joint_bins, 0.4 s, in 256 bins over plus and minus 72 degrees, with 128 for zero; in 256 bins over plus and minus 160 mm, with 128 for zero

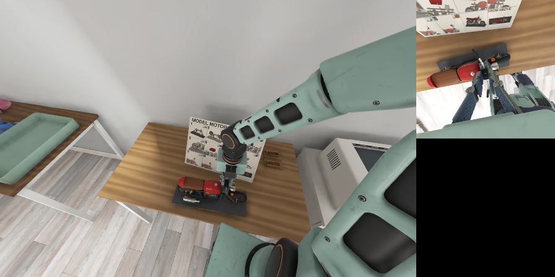R joints 9 17 53 139 -24 34 49, 264 193 229, -1 -1 -100, 23 -97 0, 17. Torso joints 450. Base. Camera -8 165 803, 60 25 -76, 38 -92 0

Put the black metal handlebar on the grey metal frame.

124 131 124 128 124 126 132 13 128 128 128 128
